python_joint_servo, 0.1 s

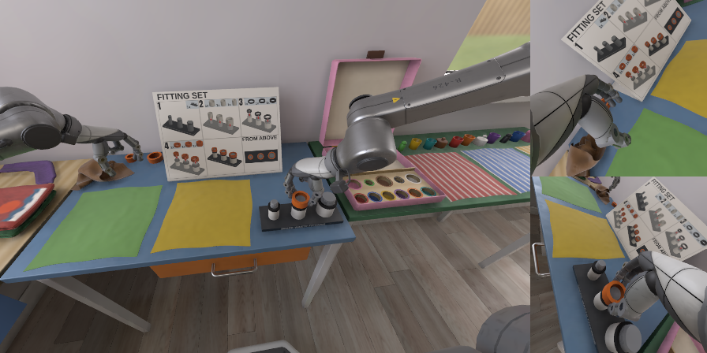R joints 115 75 -118 128 -105 30 -136, 482 -161 845, 0 0 -100, 77 64 0, 40, tips 14 22 134, 26 78 135, 7 77 135, -11 45 63. L joints 59 81 -51 113 83 -57 19, 652 341 883, 0 0 -100, -87 50 0, 67, tips 12 -10 134, 26 -93 136, 7 -93 135, -11 -44 71. Torso joints 544. Base. Head -8 42. Camera 138 -11 1249, 73 -10 -67, -14 -99 0
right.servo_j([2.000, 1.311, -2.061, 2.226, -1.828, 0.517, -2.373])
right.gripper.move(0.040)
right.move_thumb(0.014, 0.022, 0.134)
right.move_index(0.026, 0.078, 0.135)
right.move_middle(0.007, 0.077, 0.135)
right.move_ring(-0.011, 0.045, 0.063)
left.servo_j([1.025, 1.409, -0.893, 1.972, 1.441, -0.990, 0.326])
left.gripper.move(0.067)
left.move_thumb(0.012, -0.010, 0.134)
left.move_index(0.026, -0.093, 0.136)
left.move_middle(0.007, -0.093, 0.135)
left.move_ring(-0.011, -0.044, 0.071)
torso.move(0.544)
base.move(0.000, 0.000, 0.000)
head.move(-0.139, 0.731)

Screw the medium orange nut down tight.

right.servo_j([1.962, 1.286, -1.951, 2.289, -1.991, 0.714, -1.994])
right.gripper.move(0.025)
right.move_thumb(0.019, 0.067, 0.116)
right.move_index(0.023, 0.052, 0.127)
right.move_middle(0.006, 0.054, 0.126)
right.move_ring(-0.011, 0.045, 0.060)
left.servo_j([1.026, 1.410, -0.893, 1.972, 1.442, -0.989, 0.325])
left.move_thumb(0.011, -0.009, 0.134)
left.move_ring(-0.011, -0.044, 0.070)
head.move(-0.136, 0.730)
